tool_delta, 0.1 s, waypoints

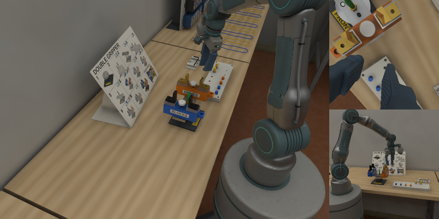R 188 623 993, -11 99 4, -28 -7 96, 31. Base. Camera 1695, 2 67 74, 100 -3 0

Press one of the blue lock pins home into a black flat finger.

R466503522495504466500 B500500500
